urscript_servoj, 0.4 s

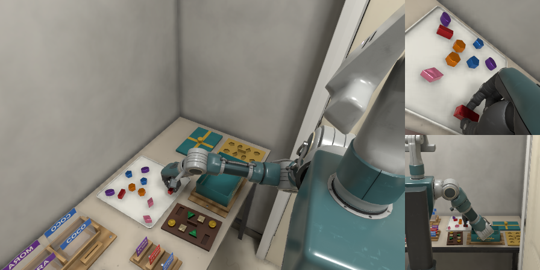R joints 4 35 -14 107 14 -69 34, 505 -261 852, 0 -1 -100, 98 -19 1, 4, tips 15 32 124, 16 59 125, 7 44 66, -10 41 59, -21 40 53. Torso joints 787. Base. Camera 170 287 1628, 29 -72 -63, -92 -40 4
servoj([0.0639, 0.6089, -0.2411, 1.8750, 0.2521, -1.2002, 0.5954])
rq_move(243)
set_thumb([0.015, 0.032, 0.124])
set_index([0.016, 0.059, 0.125])
set_middle([0.007, 0.044, 0.066])
set_ring([-0.010, 0.041, 0.059])
set_little([-0.021, 0.040, 0.053])
set_torso([0.787])
set_base([0.000, 0.000, 0.0000])

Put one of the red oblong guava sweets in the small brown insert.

servoj([-0.0756, 0.6298, -0.2781, 2.0594, 0.2289, -1.1994, 0.5938])
rq_move(255)
set_thumb([0.016, 0.038, 0.122])
set_index([0.017, 0.053, 0.123])
set_ring([-0.010, 0.041, 0.058])
set_base([0.000, 0.000, 0.0001])
